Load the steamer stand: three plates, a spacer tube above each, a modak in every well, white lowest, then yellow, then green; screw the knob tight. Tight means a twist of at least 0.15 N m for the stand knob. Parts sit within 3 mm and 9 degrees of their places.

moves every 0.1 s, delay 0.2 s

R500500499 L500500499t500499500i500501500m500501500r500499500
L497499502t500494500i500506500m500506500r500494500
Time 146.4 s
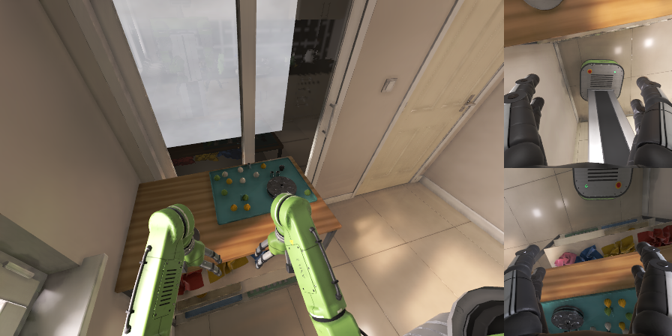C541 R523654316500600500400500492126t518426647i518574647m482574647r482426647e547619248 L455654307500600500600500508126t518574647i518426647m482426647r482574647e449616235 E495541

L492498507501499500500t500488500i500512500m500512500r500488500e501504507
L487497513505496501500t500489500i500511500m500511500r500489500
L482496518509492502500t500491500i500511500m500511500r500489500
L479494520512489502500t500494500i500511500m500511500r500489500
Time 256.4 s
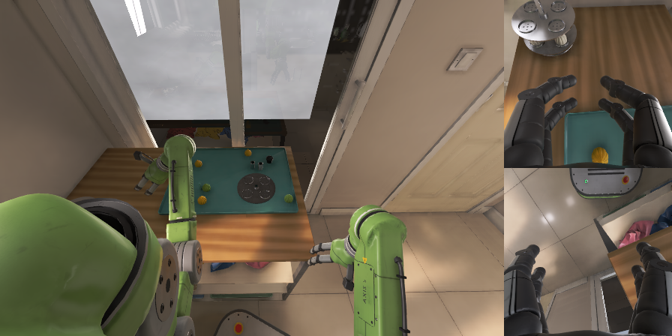C545 R563650294500600500409500542126t518426647i518574647m482574647r482426647e550616223 L405632362430571506509501600031t518524647i518477646m482477647r482524646e457618287 E525546

L547505525500508495500
L547505525499508495500
L547505524499508495500
L547505525499508494500
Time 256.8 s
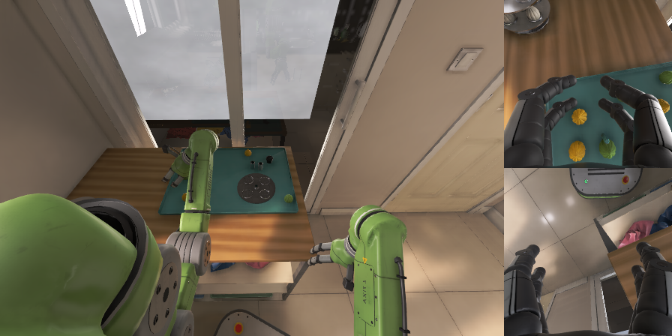C545 R563650294500600500409500542126t518426647i518574647m482574647r482426647e550616223 L425635373436576513520500598031t518524647i518477646m482477647r482524646e461616292 E525546

L547505525499508494500
L546505525499508495500
L546506525499508495500
L547505525499508495500
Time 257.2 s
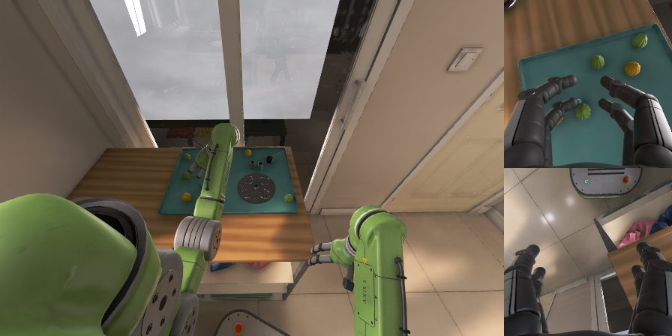C545 R563650294500600500409500542126t518426647i518574647m482574647r482426647e550616223 L445638384443580518531501595031t518524647i518477646m482477647r482524646e467613300 E525546

L547505525499508495500
L547505525499508495500
L547505525499508495500
L547505525500506496500
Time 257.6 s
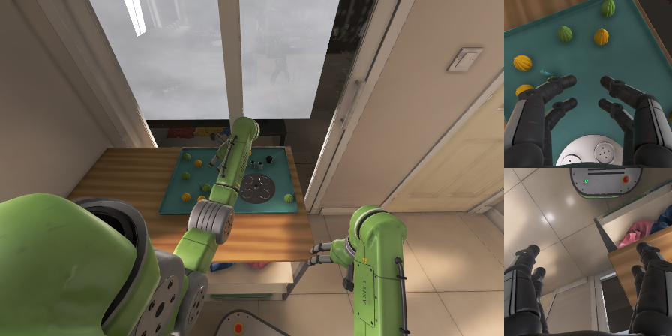C546 R563650294500600500409500542126t518426647i518574647m482574647r482426647e550616223 L466641395451584521542501591031t518524647i518477646m482477647r482524646e474609309 E525546

L547504525500504497500
L545504523
L541504521
L531503515
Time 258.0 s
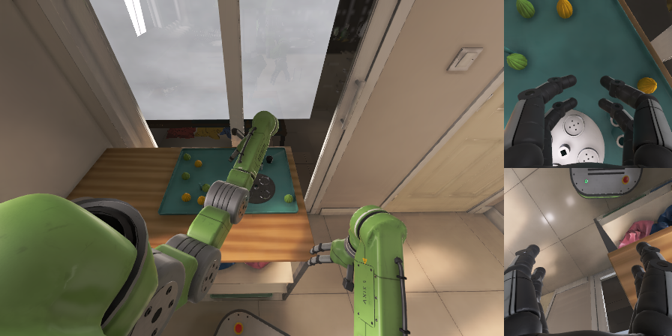C546 R563650294500600500409500542126t518426647i518574647m482574647r482426647e550616223 L486643406455587523548502588031t518524647i518477646m482477647r482524646e483603320 E525546

L519500509
L508500504
L502499501
hold
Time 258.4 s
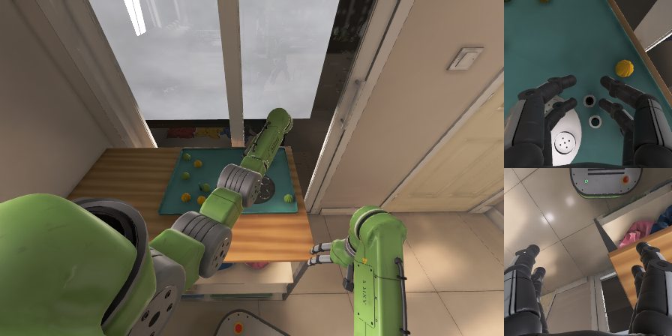C546 R562650294500600500409500542126t518426647i518574647m482574647r482426647e550616223 L497645412456587523548501588031t518524647i518477646m482477647r482524646e491595327 E525546

hold
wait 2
L498499499
hold
hold
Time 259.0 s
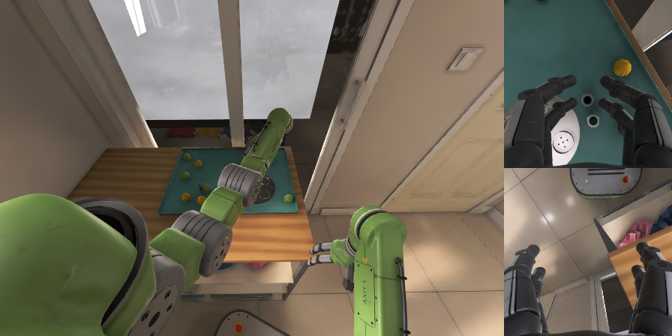C546 R562650294500600500409500542126t518426647i518574647m482574647r482426647e550616223 L498645412456587524548500587031t518524647i518477646m482477647r482524646e492595328 E525546

hold
L500504499
L500509499501500500500
L500512499
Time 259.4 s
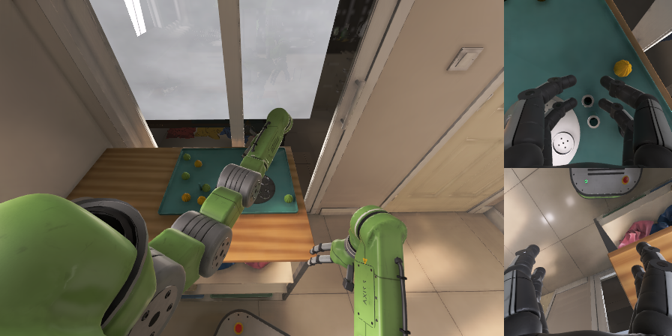C546 R562650294500600500409500542126t518426647i518574647m482574647r482426647e550616223 L497645412456587524548500587031t518524647i518477646m482477647r482524646e491595328 E525546

L500513499
L500513499
L500510499
L500505498
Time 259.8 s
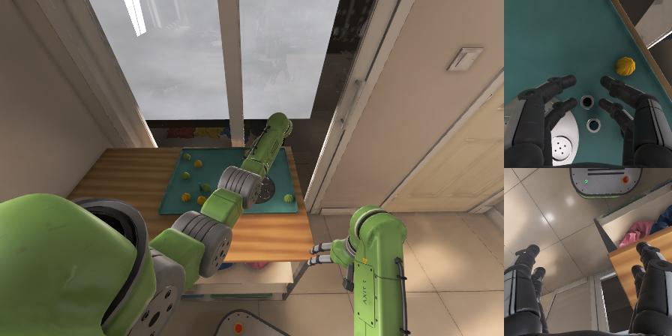C546 R562650294500600500409500542126t518426647i518574647m482574647r482426647e550616223 L497650413456587524548500588031t518524647i518477646m482477647r482524646e491598327 E525546

hold
hold
L499499499
Lt500497500i500502500m500503500r500498500
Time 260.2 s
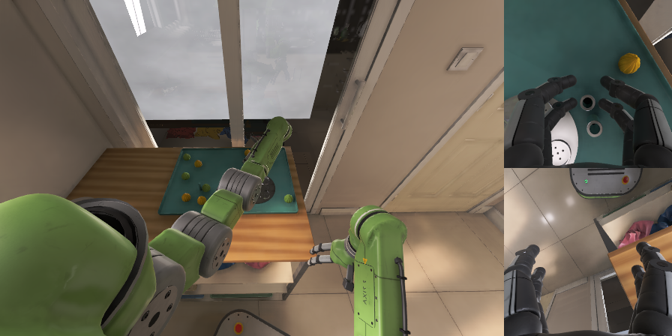C546 R562650294500600500409500542126t518426647i518574647m482574647r482426647e550616223 L497653412456587524548500588031t518524647i518477646m482477647r482524646e491599327 E525546

Lt500491500i500508500m500508500r500492500
L499500499t500489500i500512500m500511500r500488500
Lt500498499i500503499m500504499r500497499
Lt500495497i500509496m500510496r500491496
